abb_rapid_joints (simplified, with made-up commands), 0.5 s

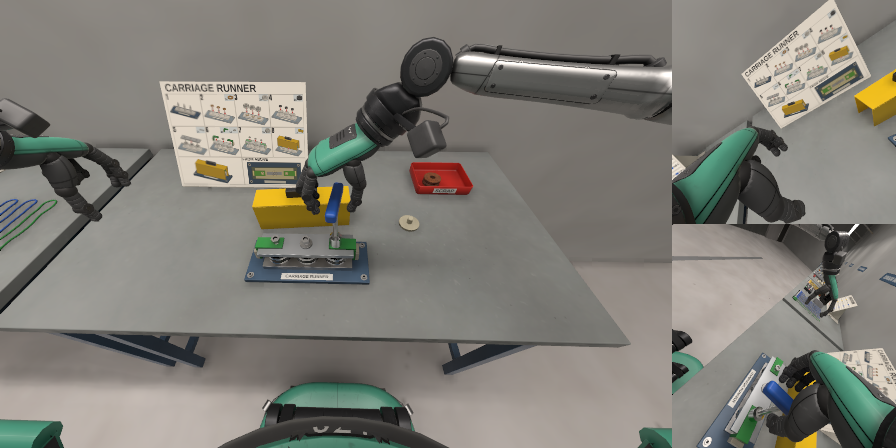R joints 110 40 -95 110 116 -55 -28, 412 14 1015, 0 1 -100, -3 100 1, 46, tips 16 15 125, 21 76 126, 4 76 126, -12 77 122, -27 79 109. L joints 103 103 -85 125 75 -68 34, 426 417 1017, 0 0 -100, -99 -16 0, 72, tips 15 -3 124, 24 -90 125, 6 -90 125, -10 -40 66, -22 -39 59. Torso joints 240. Base. Camera 139 1 1287, 65 2 -76, 2 -100 0
T_ROB_R: MoveAbsJ [110.1,40.2,-95.4,109.7,116.4,-55.1,-28.1], v10, fine, tool0;
T_ROB_R: g_MoveTo 45.7;
T_ROB_R: Set_thumb [15.6,15.4,124.7];
T_ROB_R: Set_index [21.0,76.0,125.6];
T_ROB_R: Set_middle [4.3,76.2,125.5];
T_ROB_R: Set_ring [-12.3,77.3,122.1];
T_ROB_R: Set_little [-27.3,78.9,109.0];
T_ROB_L: MoveAbsJ [103.0,102.9,-84.8,124.9,75.5,-68.0,33.9], v10, fine, tool0;
T_ROB_L: g_MoveTo 71.9;
T_ROB_L: Set_thumb [14.9,-3.2,124.5];
T_ROB_L: Set_index [23.7,-89.9,125.3];
T_ROB_L: Set_middle [6.3,-90.1,125.3];
T_ROB_L: Set_ring [-10.0,-39.9,66.0];
T_ROB_L: Set_little [-21.7,-38.6,59.3];
Set_torso [239.5];
Set_base [0.0,0.0,0.0];

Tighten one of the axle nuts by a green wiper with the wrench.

T_ROB_R: MoveAbsJ [111.5,40.4,-97.1,108.5,115.0,-53.3,-24.4], v40, fine, tool0;
T_ROB_R: g_MoveTo 38.9;
T_ROB_R: Set_thumb [15.6,19.8,124.6];
T_ROB_R: Set_index [20.9,74.5,125.5];
T_ROB_R: Set_middle [4.3,75.0,125.4];
T_ROB_R: Set_ring [-12.3,74.5,122.1];
T_ROB_R: Set_little [-27.6,76.5,109.1];
T_ROB_L: MoveAbsJ [103.0,102.9,-84.7,124.9,75.5,-68.1,33.9], v10, fine, tool0;
T_ROB_L: g_MoveTo 71.8;
T_ROB_L: Set_thumb [14.9,-3.4,124.5];
T_ROB_L: Set_index [23.6,-90.1,125.3];
T_ROB_L: Set_middle [6.3,-90.3,125.3];
T_ROB_L: Set_ring [-10.1,-40.0,66.2];
T_ROB_L: Set_little [-21.3,-38.9,58.6];
Set_base [0.0,-0.1,0.0];
